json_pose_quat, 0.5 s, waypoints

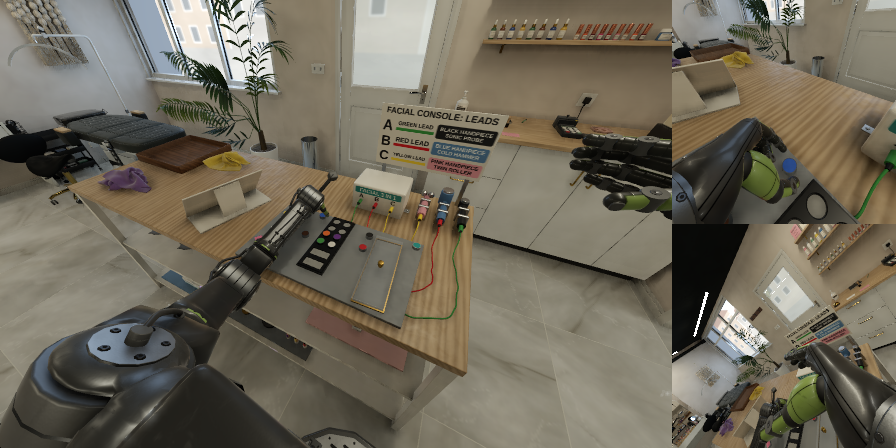R 429 -94 462, -2 99 -10, 99 3 10, 96, tips 15 -12 123, 21 106 124, 4 106 125, -13 107 122, -28 104 102. L 665 435 54, 50 -17 -85, -33 -94 0, 25, tips 15 -19 124, 15 -74 125, 6 -43 74, -10 -40 66, -21 -39 59. Base. Camera 97 43 571, 66 38 -65, 50 -87 0
{"right": {"position": [0.429, -0.094, 0.462], "rotation": [0.454, -0.490, -0.558, -0.492], "gripper": 0.096, "thumb": [0.015, -0.012, 0.123], "index": [0.021, 0.106, 0.124], "middle": [0.004, 0.106, 0.125], "ring": [-0.013, 0.107, 0.122], "little": [-0.028, 0.104, 0.102]}, "left": {"position": [0.665, 0.435, 0.054], "rotation": [0.044, 0.949, -0.161, 0.269], "gripper": 0.025, "thumb": [0.015, -0.019, 0.124], "index": [0.015, -0.074, 0.125], "middle": [0.006, -0.043, 0.074], "ring": [-0.010, -0.040, 0.066], "little": [-0.021, -0.039, 0.059]}, "base": [0.000, 0.000, 0.000]}

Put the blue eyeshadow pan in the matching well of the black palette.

{"right": {"position": [0.430, -0.094, 0.461]}, "left": {"position": [0.669, 0.438, 0.042], "gripper": 0.023, "thumb": [0.015, -0.021, 0.124], "index": [0.015, -0.072, 0.125], "ring": [-0.010, -0.039, 0.065]}}
